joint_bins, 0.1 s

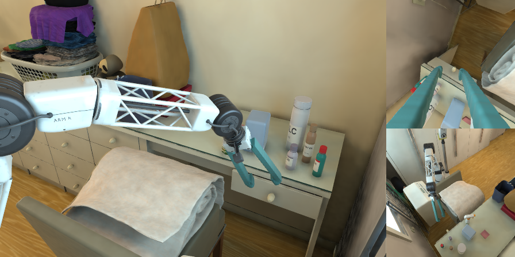R joints 12 20 89 9 38 -57, 1058 -168 236, 55 -2 -83, -53 77 -36, 70. Torso joints 182. Camera 319 -671 957, 54 67 -51, 77 -63 0

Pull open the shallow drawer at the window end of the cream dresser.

130 136 119 137 136 133 94 128
